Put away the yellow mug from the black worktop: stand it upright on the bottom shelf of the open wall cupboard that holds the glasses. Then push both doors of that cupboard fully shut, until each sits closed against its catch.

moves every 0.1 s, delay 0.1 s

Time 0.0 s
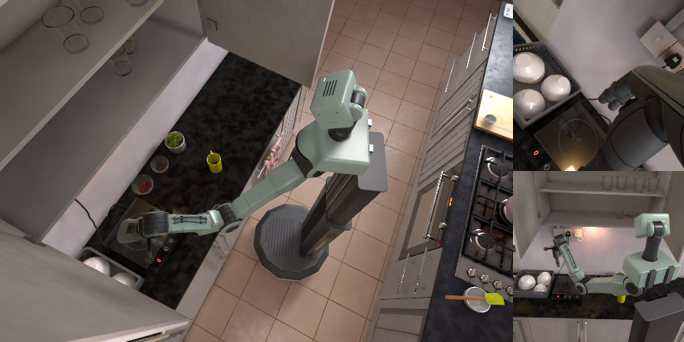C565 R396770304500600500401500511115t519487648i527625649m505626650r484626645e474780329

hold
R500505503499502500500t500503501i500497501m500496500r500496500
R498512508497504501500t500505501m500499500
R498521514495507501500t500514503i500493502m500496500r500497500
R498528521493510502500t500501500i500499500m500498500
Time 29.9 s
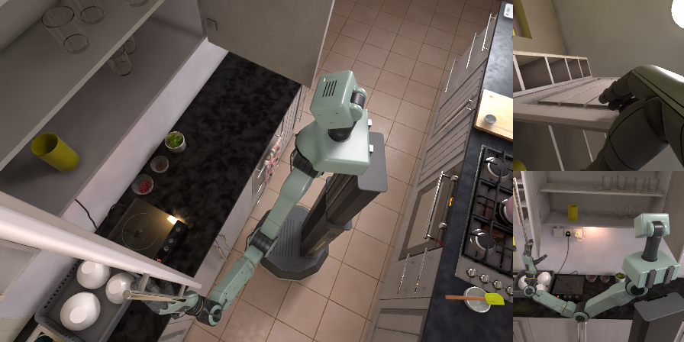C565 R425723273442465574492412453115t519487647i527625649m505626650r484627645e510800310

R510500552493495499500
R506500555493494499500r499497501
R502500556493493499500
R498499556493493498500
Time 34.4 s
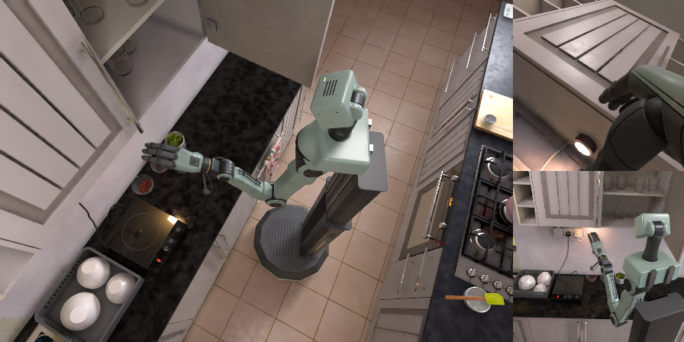C565 R411740372402512516485403480115t519487647i527625649m505627650r483626646e526827370

R518512522498496501500
R519509524498496501500
R518508527498497501500
R519507529497498501500
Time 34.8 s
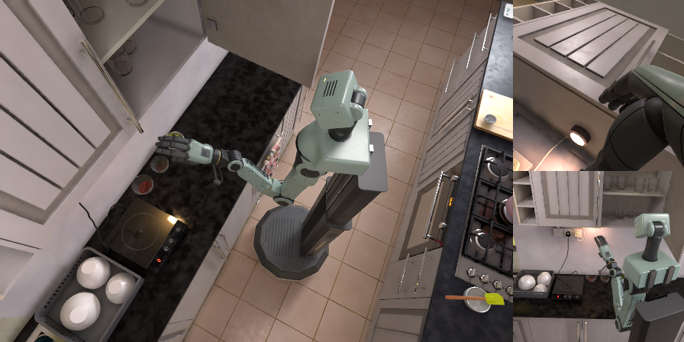C565 R418744381401511510487403481115t519487647i527625649m505627650r483626646e536829373

R521505531496498501500
R524503534496498502500
R527502538495498503500
R529502541495498503500
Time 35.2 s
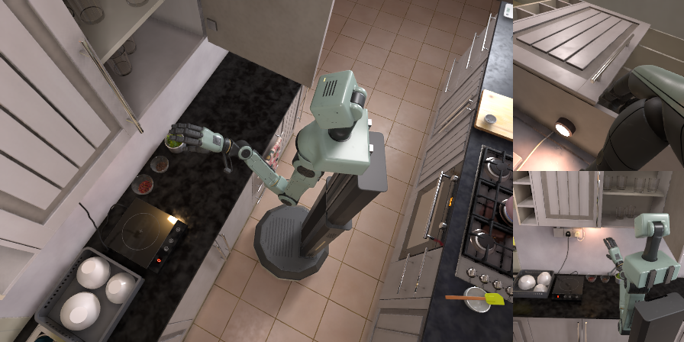C565 R428746395401509506490401486115t519487647i527625649m505627650r483626646e544829373

R531501542495499503500
R532501542495499504500
R533501541495499504500
R535502540495499504500
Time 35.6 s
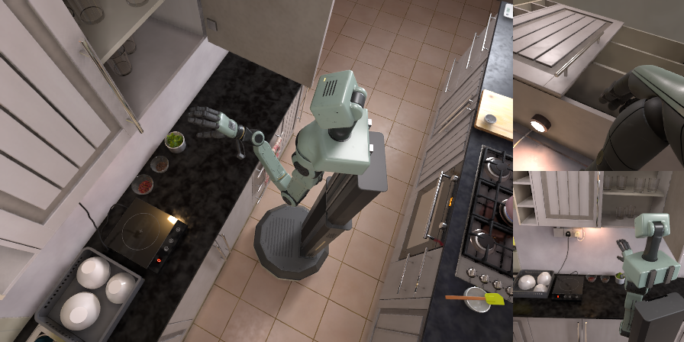C565 R442746413400504503496400493115t519487647i527625649m505626650r483626646e547830373

R536503539496499505500
R538504537497498505500
R538504537497498505500
R539504536497498505500
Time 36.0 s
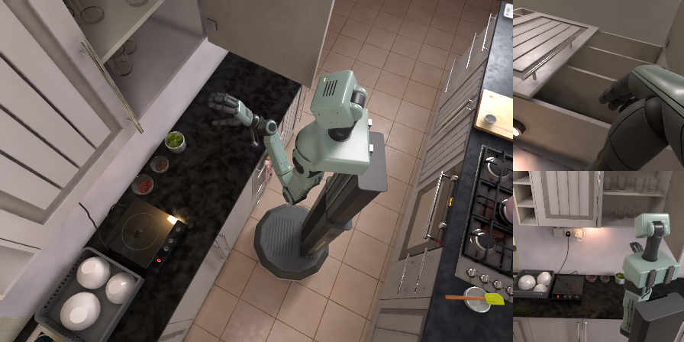C565 R460747432400495500505400499115t519487647i527625649m505626650r483626646e549830375

R539504535498497505500
R540504534499497506500
R541503533498498506500
R542501532498497506500
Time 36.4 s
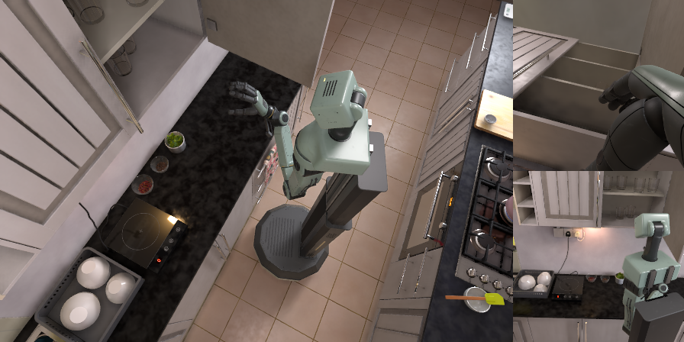C565 R479749447401486497514401502115t519487647i527625649m505626650r483626646e549829380

R542500531499497506500
R542497530500497506500
R543494529500496507500
R543490527500496507500
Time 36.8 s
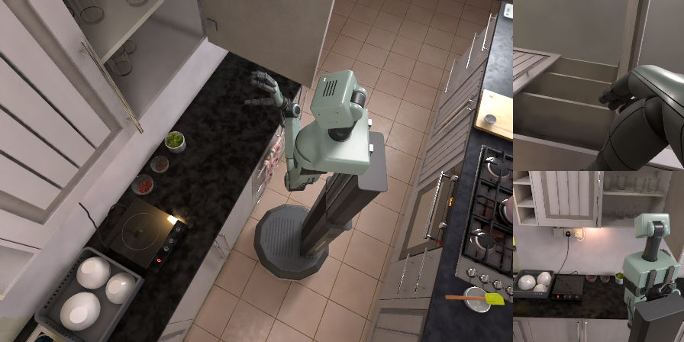C565 R498747461403476493524403503115t519487647i527625649m505626650r483626646e550828390

R542485524501497507500
R540477518503497506500
R536470512503497506500
R529467505503497505500
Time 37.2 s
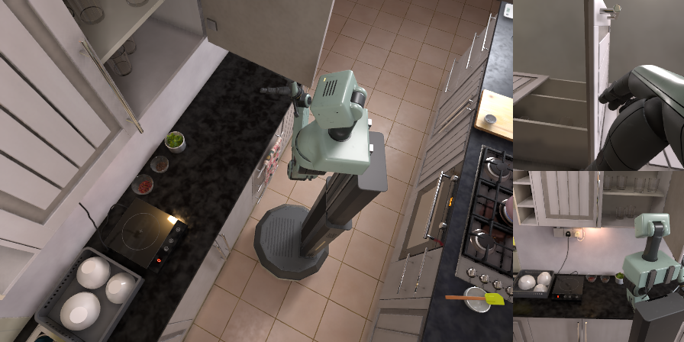C565 R517739470407466488534406501115t519487647i527625649m505626650r483626646e554824402

R521467498504498504500
R514472495504499503500
R508479495
R503488497501500501500
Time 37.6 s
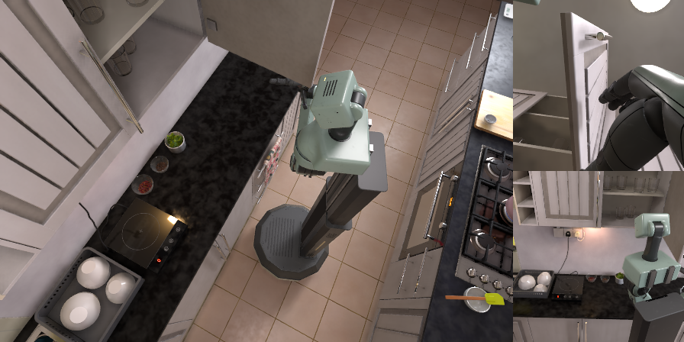C565 R526726469409462484539408497115t519487647i527625649m505626650r483626646e557821411

R501496498
hold
hold
R499500500
hold
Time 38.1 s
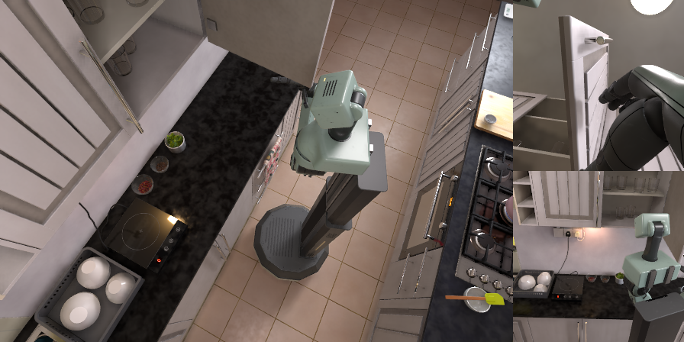C565 R527724468409462484539408496115t519487647i527625649m505626650r483626646e557820413

hold
R499500499
hold
hold
hold
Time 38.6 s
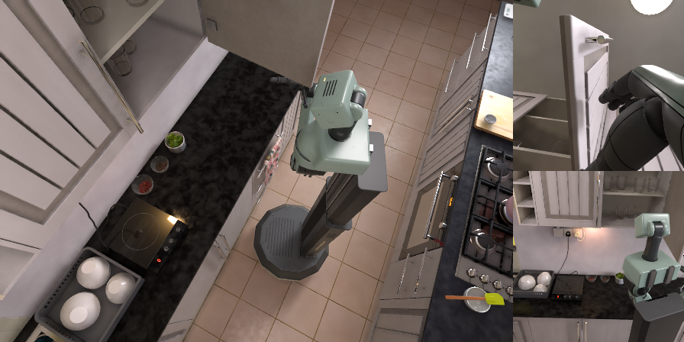C565 R527724468409462484539408496115t519487647i527625649m505626650r483626646e557820412

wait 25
R496500493
R491499487
R489499484
R489499483501499500500
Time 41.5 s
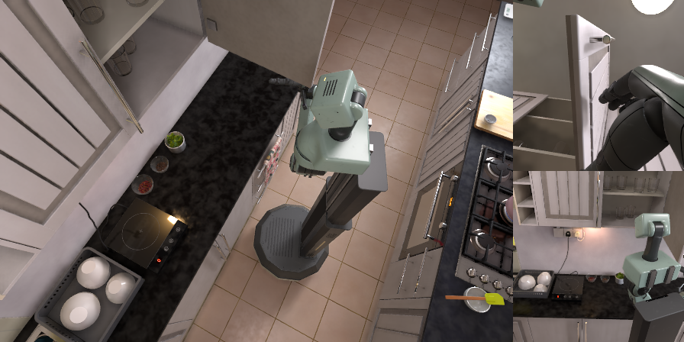C565 R525724466409462484539408497115t519487647i527625649m505626650r483626646e556821410

R490500481501500500500
R488500478501501500500
R481500469502501499500
R475500462503501499500i502500500
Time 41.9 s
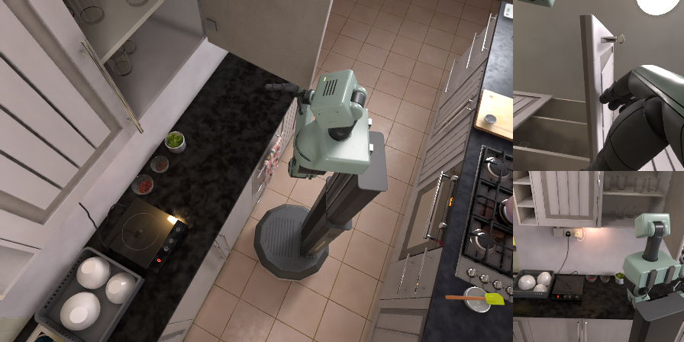C565 R520723458409462484539408496115t519487647i526626649m505626650r483626646e554824404

R470500458504502499500
R466500459504503499500i503499500
R463500462503503499500
R460500466503503498500
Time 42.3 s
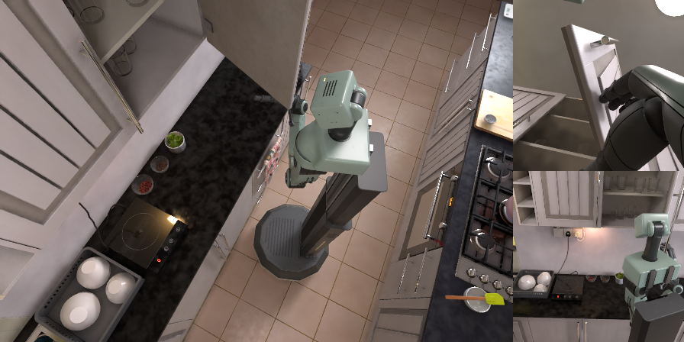C565 R507724440408464485538408490115t519487647i528625649m505626650r483626646e551827392

R458500469503504498500i499500500
R455500472503505498500
R453500475502505497500
R451501478502505497500i500498501
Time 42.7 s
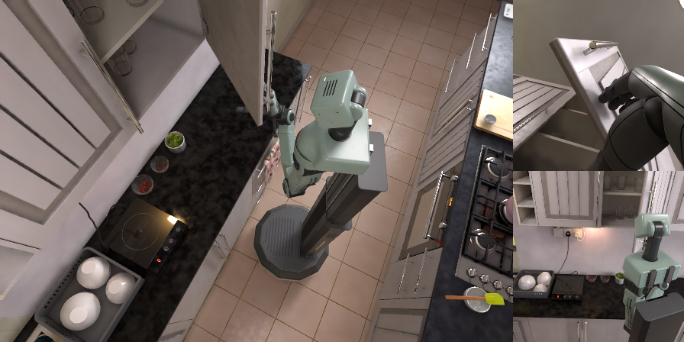C565 R488723426406466490535408485115t519487647i527625649m505626650r483626646e548829382

R449501482502505497500
R448500486502506496500i500499500
R448500490502507496500
R448501494501507496500
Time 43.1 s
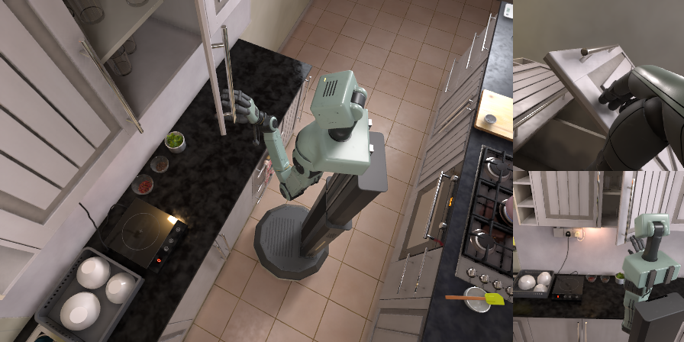C565 R466723418404471496529407480115t519487647i527624649m505626650r483626646e544829381

R449501498501506496500
R452500501501506496500i500498501
R456500504500507496500i500501500
R461500505500507496500
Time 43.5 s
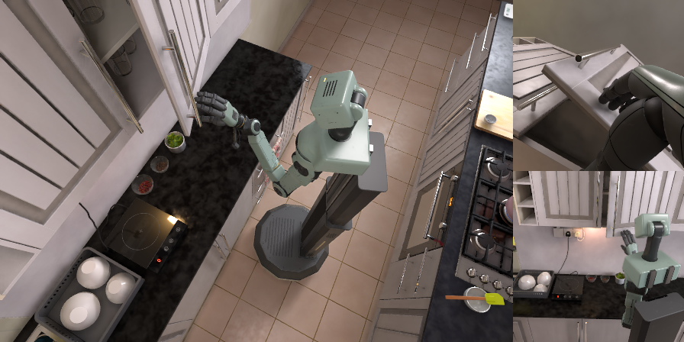C565 R444724416403476505523406476115t519487647i527624649m505627650r483626646e536827385

R466500506500506496500
R470500507500505497500
R475500508500504497500
R479500508500504497500
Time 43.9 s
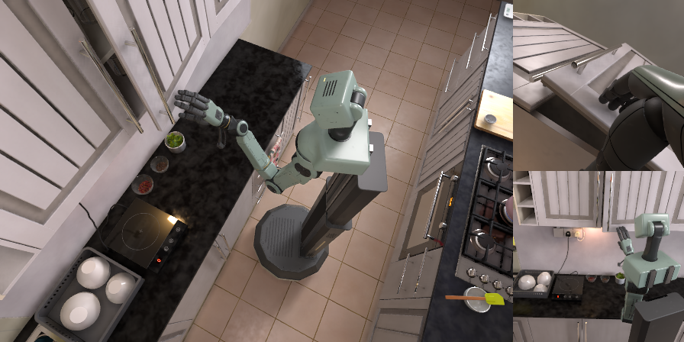C565 R429724418403480513516405474115t519487647i527625649m505626650r483626646e528825388

R483501506500503498500
R486500505500503499500
R488500505499503499500
R489500504500502499500
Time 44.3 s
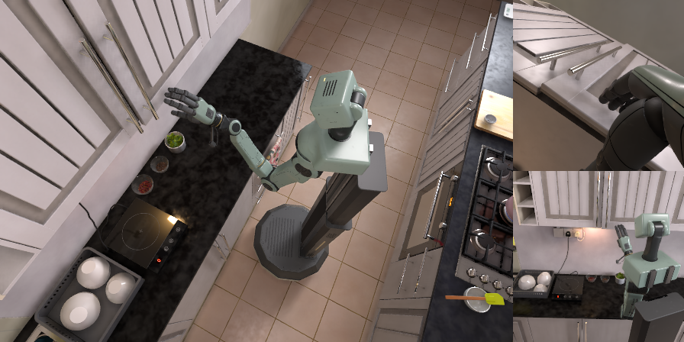C565 R421724421403483518511404473115t519487647i527625649m505626650r483626646e523824390

R490500504500502499500
R491500504
R495500503
Rm500499500
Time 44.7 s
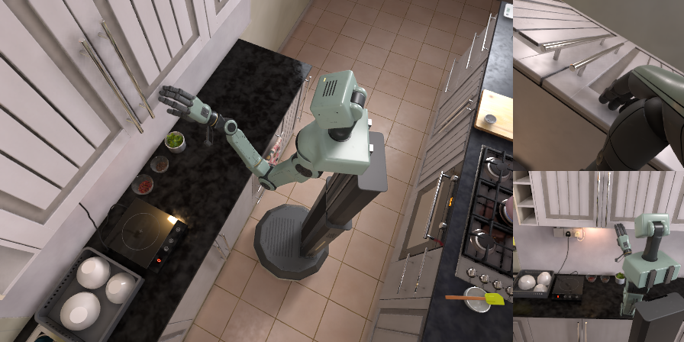C565 R417724423403484521510404473115t519487647i527625649m505627650r483626646e520822391

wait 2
R498501501
Rm499498500
R500501500
R506502497
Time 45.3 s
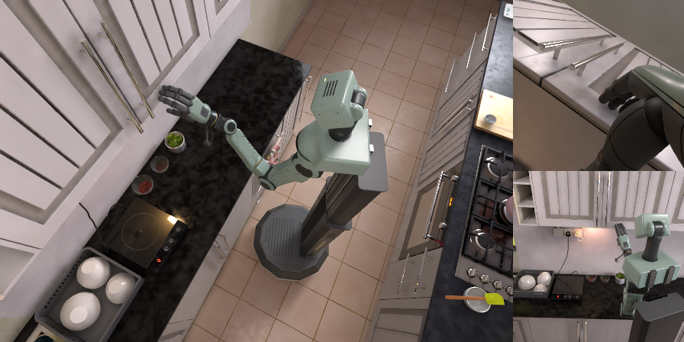C565 R417724423404484521510404473115t519487647i527625649m506627650r483626646e520822391

R514503493
R523504488
R529506485m500501500
R532510484
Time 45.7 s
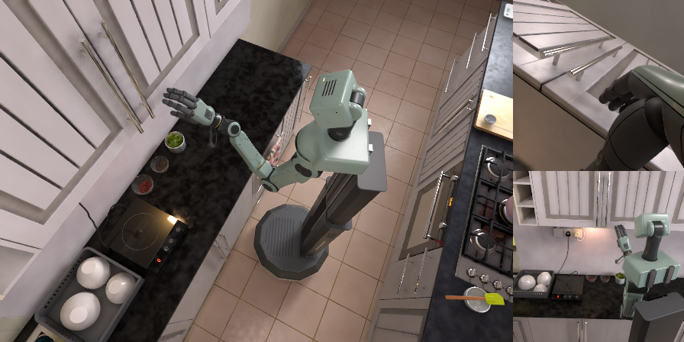C565 R422725420403485521509404473115t519487647i527625649m505625650r483626646e524824388

R531513484
R525513487
R519511490
R513508493
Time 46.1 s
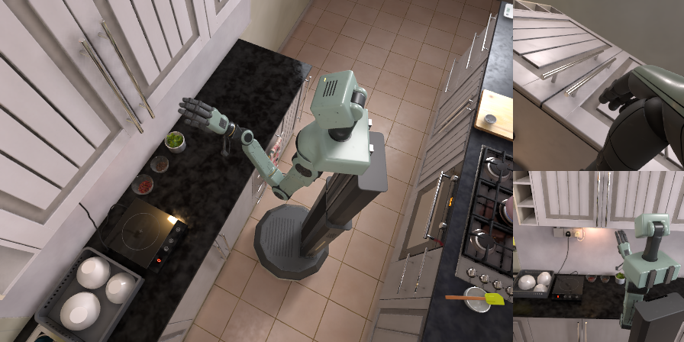C565 R436730414404485521509404473115t519487647i527625649m505626650r483626646e538828379

R508505496
R503503498
hold
hold
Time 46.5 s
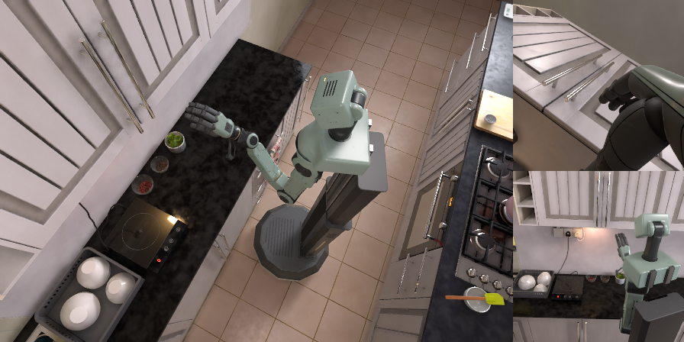C565 R440733412403484521510404473115t519487647i527625649m505626650r483626646e543829376

hold
hold
hold
hold
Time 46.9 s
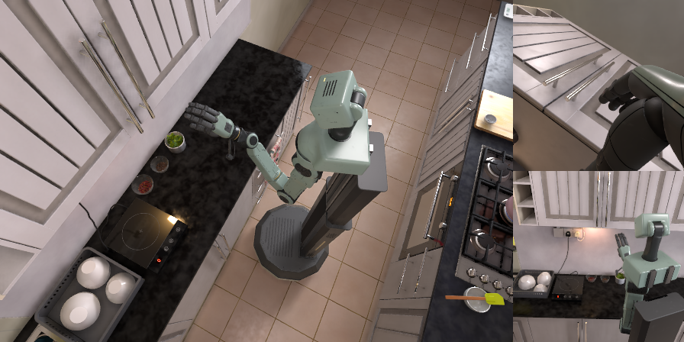C565 R440733412403485521510404473115t519487647i527625649m505626650r483626646e543829376

hold
hold
hold
hold
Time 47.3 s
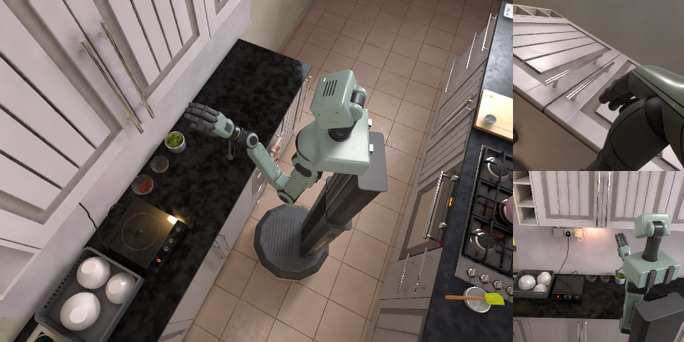C565 R440733412403485521510404473115t519487647i527625649m505626650r483626646e543829376

done
